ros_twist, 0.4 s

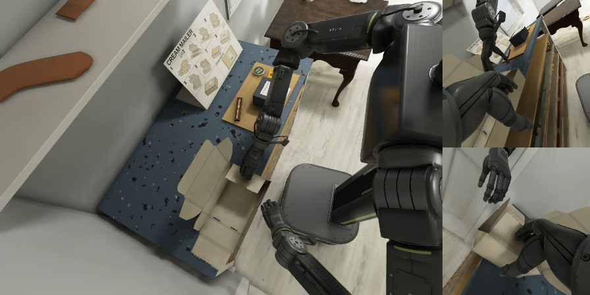R 393 121 891, 4 17 -98, 25 95 17, 66, tips 13 0 104, 17 79 105, 3 78 105, -11 79 102, -23 79 90. L 277 263 884, 8 -11 -99, -55 83 -14, 68, tips 12 1 104, 17 -80 105, 3 -80 105, -10 -81 102, -23 -81 89. Base. Camera 312 391 1759, 25 -34 -91, -94 -31 -14

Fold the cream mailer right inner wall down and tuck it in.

right_twist: {linear: {x: 0.000, y: 0.000, z: 0.000}, angular: {x: 0.00, y: 0.00, z: 0.00}}
right_gripper: {position: 0.067}
right_thumb: {thumb_x: 0.000, thumb_y: 0.000, thumb_z: 0.000}
right_index: {index_x: 0.000, index_y: 0.000, index_z: 0.000}
right_middle: {middle_x: 0.000, middle_y: 0.000, middle_z: 0.000}
right_ring: {ring_x: 0.000, ring_y: 0.000, ring_z: 0.000}
right_little: {little_x: 0.000, little_y: 0.000, little_z: 0.000}
left_twist: {linear: {x: 0.062, y: -0.031, z: -0.041}, angular: {x: 0.00, y: 0.00, z: 0.00}}
left_gripper: {position: 0.068}
left_thumb: {thumb_x: 0.000, thumb_y: 0.000, thumb_z: 0.000}
left_index: {index_x: 0.000, index_y: 0.000, index_z: 0.000}
left_middle: {middle_x: 0.000, middle_y: 0.000, middle_z: 0.000}
left_ring: {ring_x: 0.000, ring_y: 0.000, ring_z: 0.000}
left_little: {little_x: 0.000, little_y: 0.000, little_z: 0.000}
cmd_vel: {linear: {x: 0.000, y: 0.000}, angular: {z: 0.000}}
